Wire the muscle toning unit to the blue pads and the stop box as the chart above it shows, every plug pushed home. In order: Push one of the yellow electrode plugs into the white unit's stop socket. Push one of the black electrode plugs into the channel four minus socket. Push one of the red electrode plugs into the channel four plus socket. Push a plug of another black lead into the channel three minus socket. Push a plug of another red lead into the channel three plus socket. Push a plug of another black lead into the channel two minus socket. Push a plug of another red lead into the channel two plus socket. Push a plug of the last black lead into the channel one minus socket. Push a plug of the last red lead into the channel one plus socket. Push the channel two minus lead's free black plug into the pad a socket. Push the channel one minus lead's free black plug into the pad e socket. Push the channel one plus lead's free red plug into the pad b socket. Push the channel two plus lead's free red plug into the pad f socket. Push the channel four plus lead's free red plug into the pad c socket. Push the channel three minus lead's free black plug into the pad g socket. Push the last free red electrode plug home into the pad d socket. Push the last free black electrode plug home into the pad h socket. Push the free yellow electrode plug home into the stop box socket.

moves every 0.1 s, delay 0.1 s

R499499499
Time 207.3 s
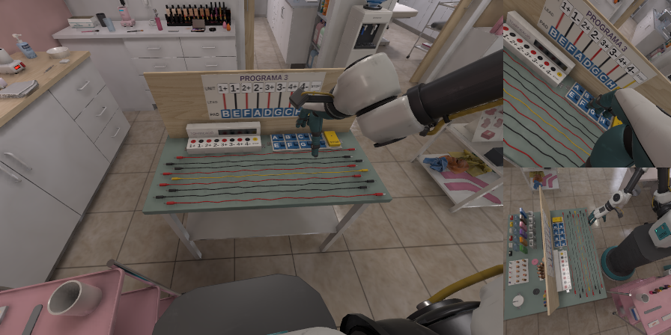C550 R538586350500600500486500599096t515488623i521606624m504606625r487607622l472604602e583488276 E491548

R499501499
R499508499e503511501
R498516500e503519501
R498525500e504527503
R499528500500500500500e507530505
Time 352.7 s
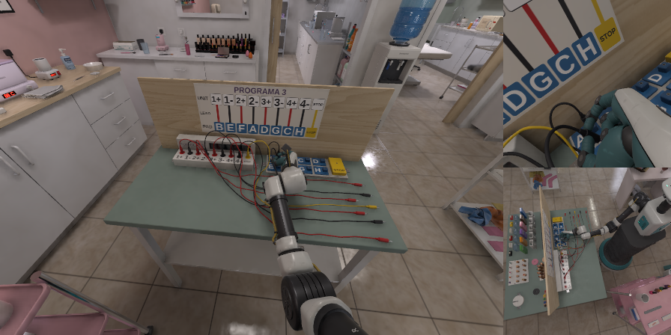C542 R527627409445543571579500561000t516537605i521557608m506546562r490543555l478543550e530620280 E494535

R498503499499499499500
R499503499
hold
R499500497
hold
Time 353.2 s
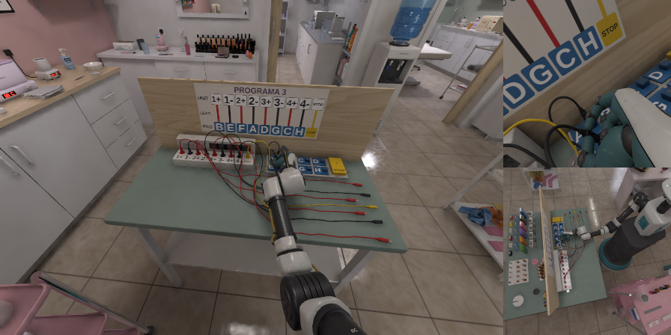C542 R527628409445545570579500562000t516537605i521557608m506546562r490543555l478542550e530620280 E494535

R500500496
R501501497t505515491i501484489m500499501
R503502497t505518489i501482487
R506503498t506521487i503479485
R508502497t506523484i505477482
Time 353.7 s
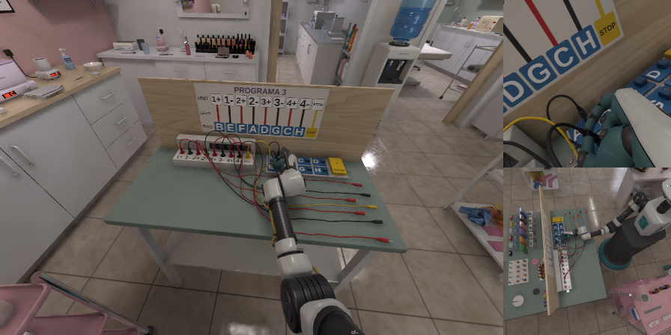C542 R527629408445545570578500562000t516537605i519557608m506545563r490543555l478542550e531620279 E494535

R506504497t506526481i506475479
R503506497t505527480i506474478
R501506497
hold
hold
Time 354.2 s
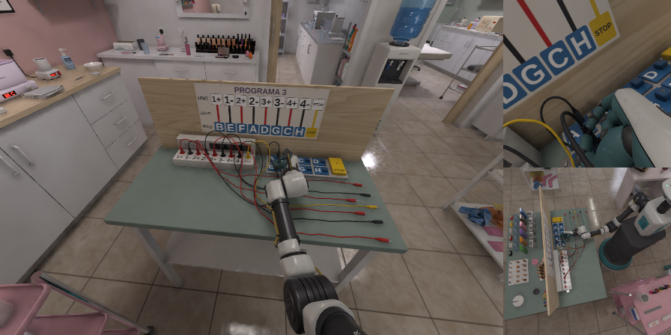C542 R529630408445544571579499562000t519538605i519558608m506545563r490543555l478542550e532621279 E494535

hold
hold
hold
R500500498t502520486i505478484
R500499498t500508496i501491496
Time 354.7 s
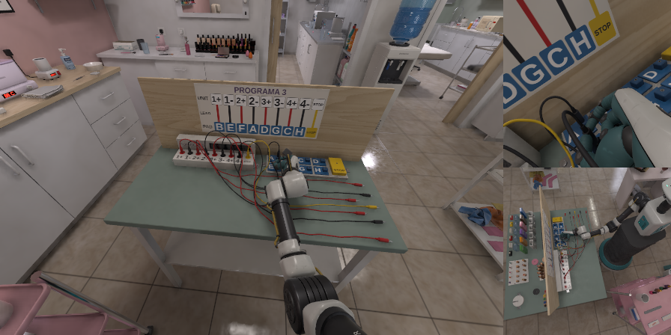C542 R529630408445544571579499562000t519538605i519558608m506545563r490543555l478542550e532621279 E494535

R500496499t500499500i500501500
R500493499499500499500t500497500i500503500
R499489499498500498500t501495501i500505500
R499485499498500498500
R499488499498501498500t500498500m500500502r500499501l500499501
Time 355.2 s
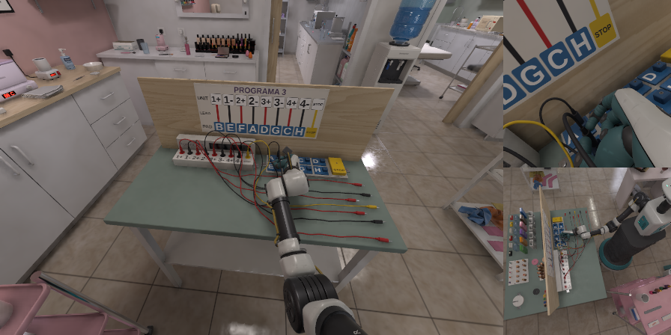C542 R529628408446547569579500562005t519533606i518562609m506545563r490543555l478542550e531620280 E494535

Rt499499499i500500499m500499506r500499502l501497503
Rm500500506r500498506l500499504
Rt499499500m500500506r500499504l500499503
Rm500500505r500499507l501500506
Rt499504501i500495500m500499505r500499506
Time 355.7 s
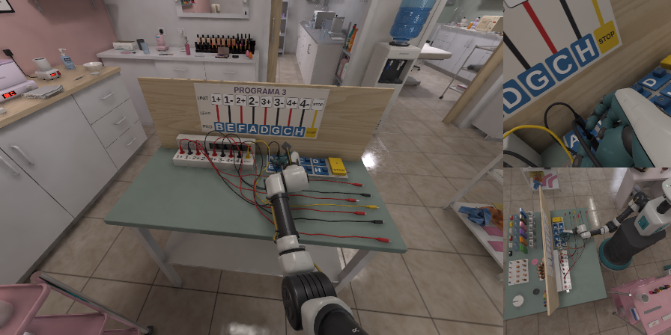C542 R529626408447549569579499561007t518532606i518562608m506544570r490541561l478539555e531620280 E494535

Rl501500504
Ri500495500
Rt500502500i501495500
Rt500502500i501495500
Rt500497500i501495500
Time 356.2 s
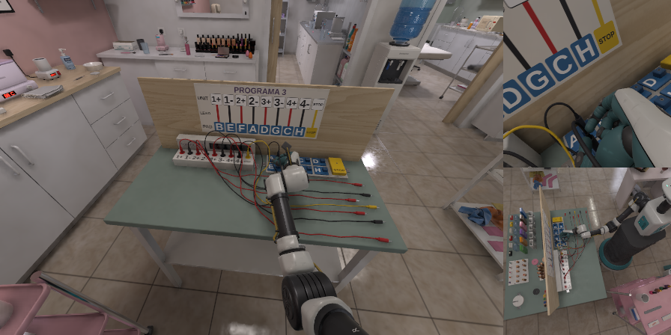C542 R529626408447549569579499561000t518536607i519556608m506543574r490540566l479539560e531620280 E494535

Rt500500498i500497498
Rt501510494i502491494m500500497r500500497l500500498
Rt502517490i503486490
Rt502518490i502485489m500500497r500500497l501500497
R500499499t502516491i500487491m500500497r500500497
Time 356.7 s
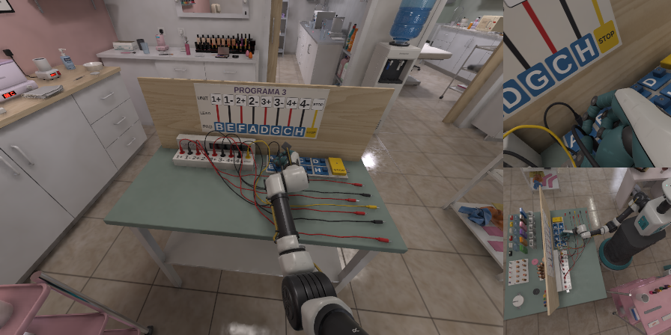C542 R529626408447549569579499561000t518537605i521552607m506543572r490540564l479539558e531620280 E494535

R499503499t501511494i501490494m500500497r500500497l501501497
R499507499501500499500t501508497i501493497m500500497r500500497
R499510498501499498500t502510495i502491495m500500497r500500497l500500498
R499513498500499498500t502512494i502490494m500500497r500501497l500500498
R500516498500500498500t502514493i503488492m500500497l500500498
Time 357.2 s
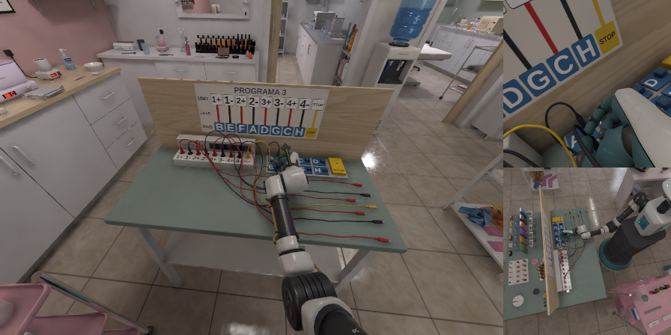C542 R529627408447547570579497562000t518537605i519552607m507543567r490540560l479540554e531620281 E494535

R500518498500500498500t501515492i503486491m500500497r500501498l500501498
R499519498500500498500t501517491i503485489m500501498r500501498
R499517498499500498500t501517491i504484489m500501498l500501499
Rm500501499r500501499l500501499
Rr499501499
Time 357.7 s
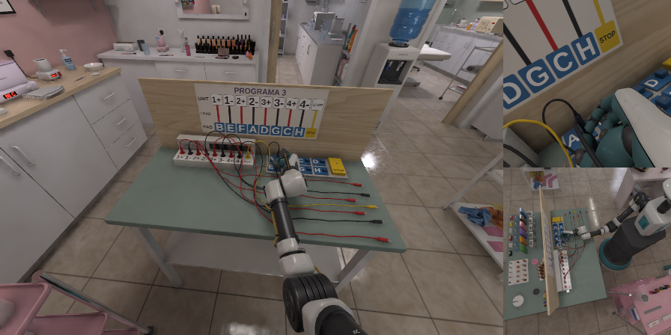C542 R530629409448547572578493562000t520538604i519552607m507544563r490542557l478541551e532620281 E494535

hold
hold
R499512498497501501500t500515493i503486491m500500501r500501500l500500501
R499508498496501502500t499506498i501496496m500498503r500500503l501498502
R500503498496500503500t498495502i499508500m500500506r500498508l500499504
R502498497496500503500t498491504i498512501m500499506r500499506l500498505
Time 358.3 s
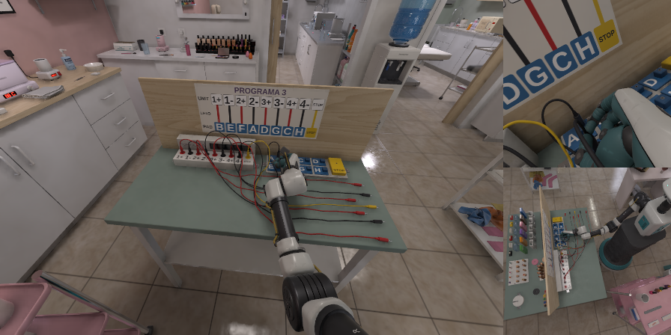C542 R530629409448548570579496561000t519537604i519555606m507543566r490542560l478540553e532620281 E494535

R508492491497500501500t498490504i498512501r500499503
R513483483498499498500t498493501i499507501m500500502r500500502l501500502
R517467477495495491500t500498499i500501500m500500505r500500502l501500502
R521457474491491483500t500501499r500500502
R527464474488488478500r500500502l500500502
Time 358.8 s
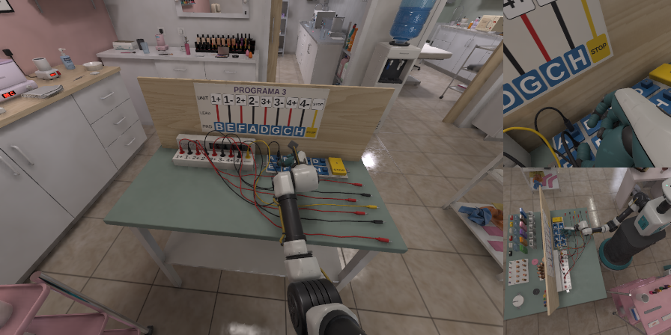C542 R537619400449559563575494566011t517528607i518565607m507543574r490541565l479539558e535622278 E494535

R534481474486487475500
R540496474485487474500r500499501
R542503475485487474500
R542507475486487474500
R542508475486487474500
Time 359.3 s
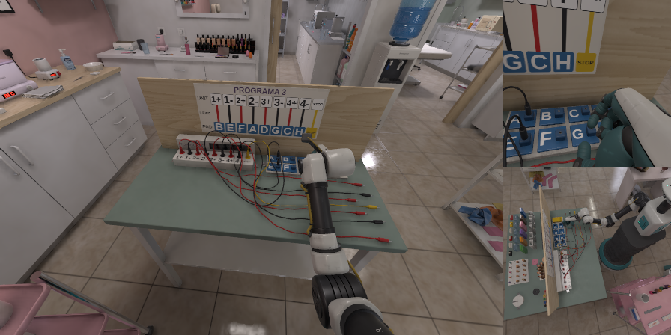C542 R557618386472590534553485584010t517529607i518565607m507543575r490540566l478540559e550621280 E494535

R542509475486487474500
R542510475486487474500
R541510475486487474500
R541511474486487474500
R539513475486488475500
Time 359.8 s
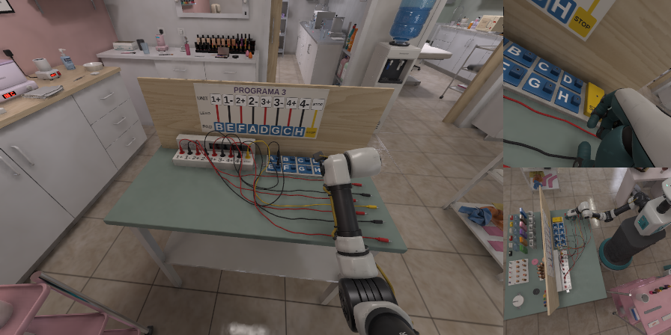C542 R580624372510599508525489596010t517529607i518565607m507543575r490540566l478540559e563620277 E494535

R537516476487489477500
R528516481490491482500
R519515486493494487500
R508509493
R502502498499499498500
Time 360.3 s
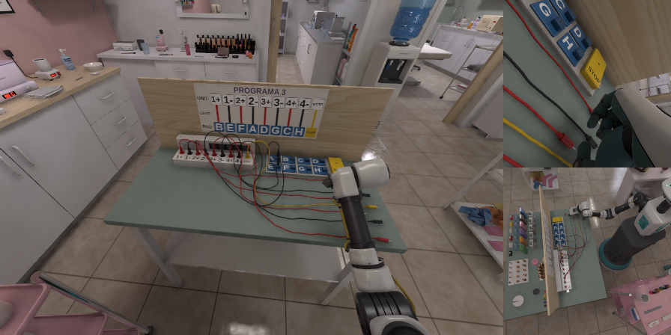C542 R594632364537593496511500599010t517529607i518565607m507543575r490540566l478540559e569622271 E494535

hold
R499498499
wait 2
R499506499
R499514500
R499519500
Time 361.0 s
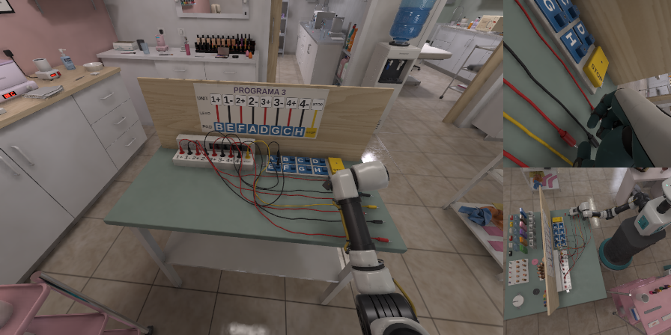C542 R594635364537593496510500599010t517529607i518565607m507543575r490540566l478540559e569623270 E494535

R499517500
R498514500
R499510499
R499507499
R499506499
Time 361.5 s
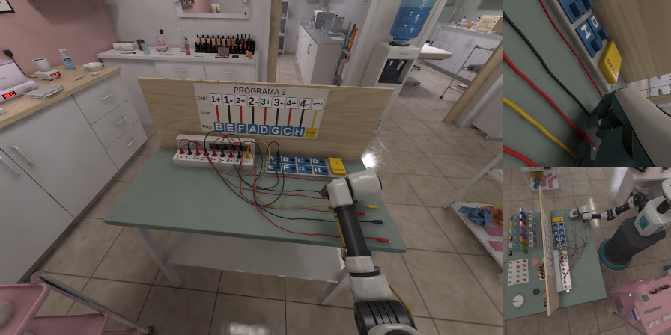C542 R594642364537593496510500599010t517529607i518565607m507543575r490540566l478540559e568625268 E494535

R499503500
hold
Ri500500501
R499502499
Rt501500500i500501501
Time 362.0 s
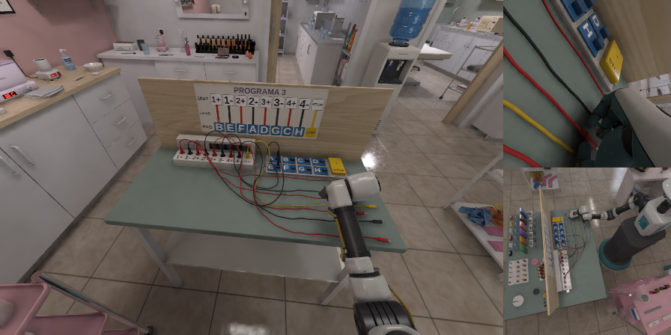C542 R594643364537593496510500599009t517529606i518564607m507543575r490540566l478540559e567625268 E494535

hold
Rt501505500i500496501
hold
hold
Ri500496501
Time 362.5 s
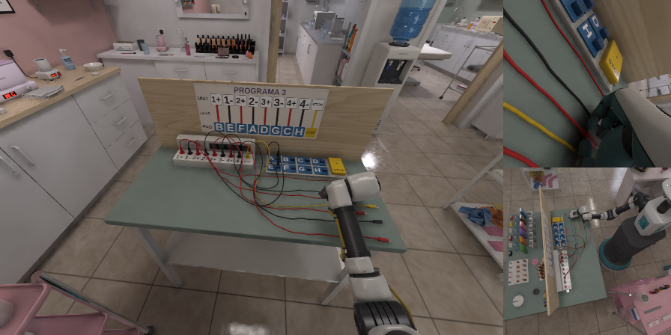C542 R594642365537593497510499599004t517533606i518561607m507543575r490540566l478540559e567625268 E494535

Rt500502500i500496501
Rt500498500i500496500
Rt500497500i500496500
Rt500499500i500500501
Rt502512495i502490495m500500498r500500498l501500499
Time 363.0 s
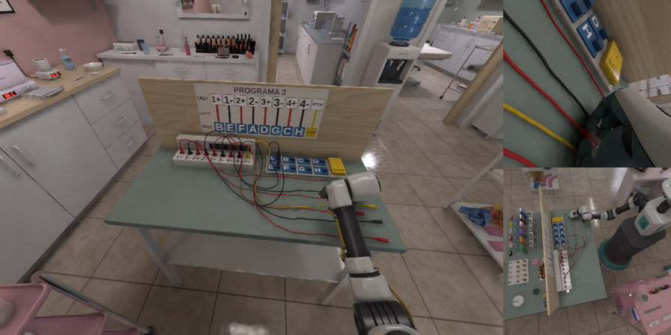C542 R594642365537593497510499599003t517532606i518558607m507543575r490540566l478540559e567625268 E494535

Rt503523487i504481487m500500497r500500497l501500497
Rt504529480i506475480m500500497r500500497
Rt504528480m500500497r500500497l501500498
R500495498500500500500m500500497r500500497l501500498
R500484499m500500497r500500497l500500498
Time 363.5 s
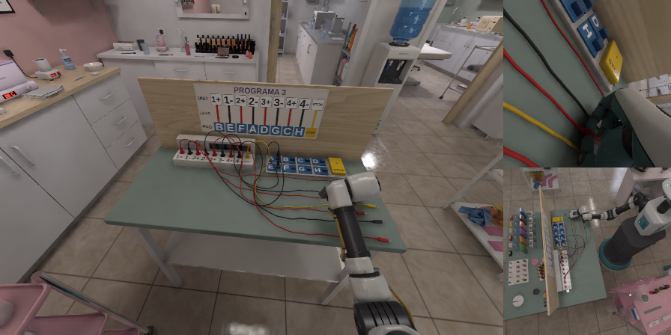C542 R594642364537593497510499599000t517538604i519558607m507543570r490540562l479540556e568625268 E494535

R500472504504504505500i506474479m500500497r500500497l500500498
R498466511510509513500t504522484i505476482m500500497r500501497l500500498
R498468516515514519500t504519488i505479486m500500497r500501497l500501498
R498471518517516521500t503515491i503482489m500500497r500501497l500501498
R496474520517516521500t503511494i503486492m500500497r500501497l500501498
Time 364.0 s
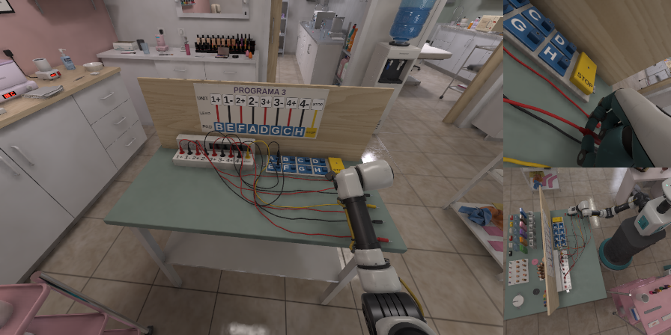C542 R593629371516598509529486595000t517538605i519558608m507543565r490541557l478541552e573621272 E494535

R493475521517515522500
R485479525517515522500m500501498r500501499l500501499
R475484528518516522500
R465488532518516522500t502514492i503485491m500502499r499502500
R458492534517516522500t502512493i503486492
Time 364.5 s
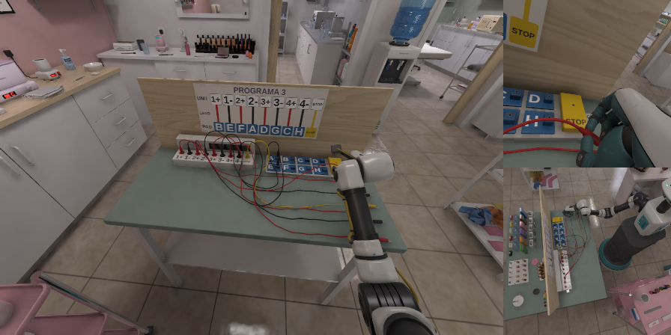C542 R583620386485591539560477576000t517537605i518557608m507545562r490542556l478542551e567620277 E494535

R454493536517516522500
R453495537518516522500t502514492i503485491m500500501
R453494537518516521500
R452495537518516521500t503516491i504484490
R457500535516515520500t503518488i504481487
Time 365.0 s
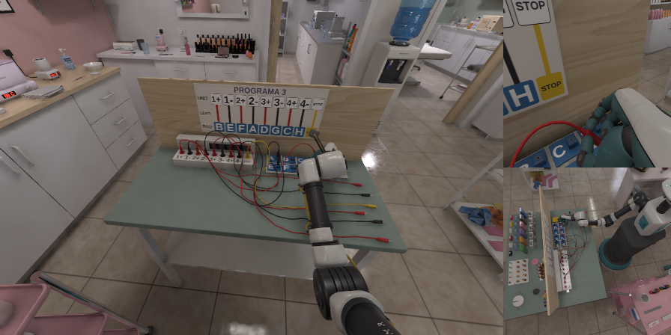C542 R559617406471565570586485550000t517537605i518557608m507545563r489543556l478542551e544617285 E494535

R467510532514512517500t503515491i504483490
R476517529512510515500t503519487i504480486
R483520524509508512500t504522485i505478484
R490518518506506508500t505525482i506476481
R495512510504503505500t505527480i506474478
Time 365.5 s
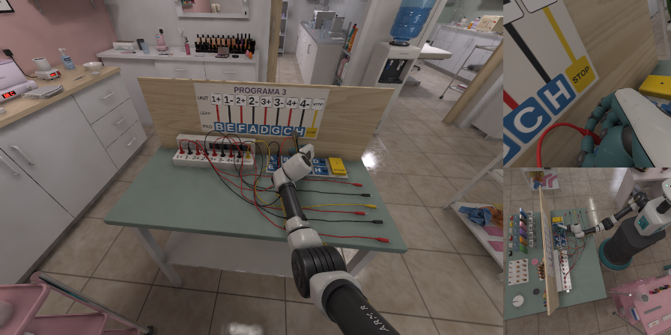C542 R548624421471545585594499533000t517538605i519557608m507545563r489543556l478542551e536609293 E494535

Rt505524483i506476481m500500499
R500499499t504520486i505479484m500500498r500501498l500501499
Rt504516490i504482488m500501497
Rt503512493i503486491m500501499
Rm500500501
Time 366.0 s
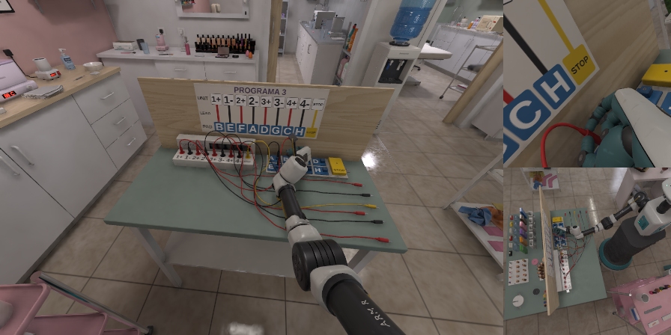C542 R547626422470542586595500533000t516537605i519557608m507546560r490544554l477543549e537608294 E494535

Ri503487492r500500501l501499501
hold
hold
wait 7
R498500501497500499500
R497501503495500498500
